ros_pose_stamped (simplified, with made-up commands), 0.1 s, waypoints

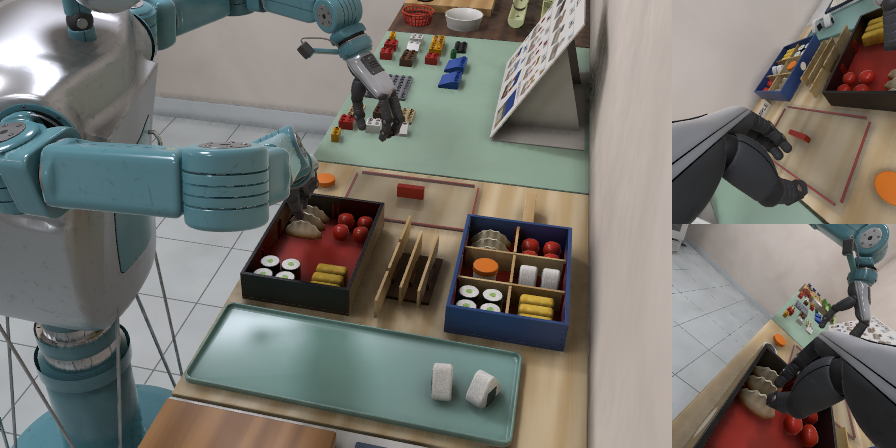R 414 49 867, 3 16 -99, 20 96 17, 2, tips 15 34 125, 16 59 126, 7 44 74. L 529 259 911, 0 0 -100, -77 64 0, 40, tips 15 -20 124, 21 -74 125, 4 -74 125. Base. Camera 550 -1079 1590, -6 83 -55, 100 6 -1
right_pose: {position: {x: 0.4142, y: 0.0490, z: 0.8672}, orientation: {x: 0.103, y: 0.991, z: 0.084, w: 0.008}}
right_gripper: {position: 0.0021}
right_thumb: {thumb_x: 0.0151, thumb_y: 0.0344, thumb_z: 0.1246}
right_index: {index_x: 0.0161, index_y: 0.0591, index_z: 0.1261}
right_middle: {middle_x: 0.0066, middle_y: 0.0440, middle_z: 0.0744}
left_pose: {position: {x: 0.5290, y: 0.2589, z: 0.9113}, orientation: {x: 0.423, y: -0.906, z: 0.001, w: 0.002}}
left_gripper: {position: 0.0397}
left_thumb: {thumb_x: 0.0152, thumb_y: -0.0195, thumb_z: 0.1242}
left_index: {index_x: 0.0210, index_y: -0.0742, index_z: 0.1255}
left_middle: {middle_x: 0.0043, middle_y: -0.0743, middle_z: 0.1251}
base: {forward: 0.0000, left: 0.0000, turn_left: 0.000}

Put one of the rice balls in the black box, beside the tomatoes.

right_pose: {position: {x: 0.4148, y: 0.0480, z: 0.8757}, orientation: {x: 0.102, y: 0.991, z: 0.082, w: 0.007}}
right_gripper: {position: 0.0028}
right_thumb: {thumb_x: 0.0150, thumb_y: 0.0338, thumb_z: 0.1246}
right_index: {index_x: 0.0160, index_y: 0.0588, index_z: 0.1261}
right_middle: {middle_x: 0.0066, middle_y: 0.0440, middle_z: 0.0748}
left_pose: {position: {x: 0.5292, y: 0.2591, z: 0.9113}, orientation: {x: 0.425, y: -0.905, z: 0.000, w: 0.002}}
left_gripper: {position: 0.0398}
left_thumb: {thumb_x: 0.0153, thumb_y: -0.0185, thumb_z: 0.1243}
left_index: {index_x: 0.0210, index_y: -0.0741, index_z: 0.1255}
left_middle: {middle_x: 0.0042, middle_y: -0.0737, middle_z: 0.1250}
base: {forward: -0.0001, left: -0.0001, turn_left: 0.000}
